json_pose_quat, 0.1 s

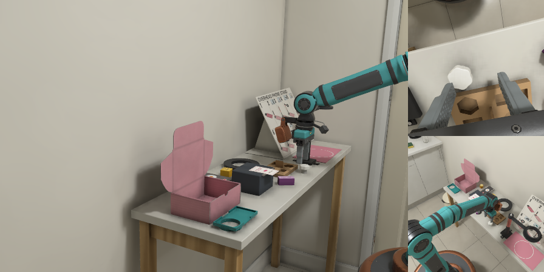R 490 252 65, 0 1 -100, -38 92 1, 60. Camera -632 1549 558, 79 -57 -24, -58 -81 2
{"arm": {"position": [0.490, 0.252, 0.065], "rotation": [0.002, 0.195, -0.981, -0.004], "gripper": 0.060}}

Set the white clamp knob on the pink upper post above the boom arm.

{"arm": {"position": [0.497, 0.228, 0.065], "rotation": [0.001, 0.195, -0.981, -0.001]}}
